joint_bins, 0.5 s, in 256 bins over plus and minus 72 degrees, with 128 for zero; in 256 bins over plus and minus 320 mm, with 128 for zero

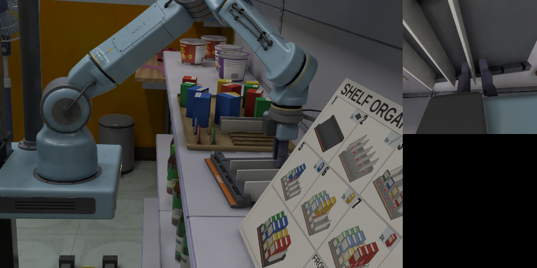R joints -8 45 -58 95 21 76 91, 528 -246 46, 0 0 -100, -10 99 0, 16. Torso joints 541. Base. Camera 251 -1193 413, 11 94 -31, 99 -10 6

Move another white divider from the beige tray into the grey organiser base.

128 127 127 126 125 131 128 57 128 128 128 128
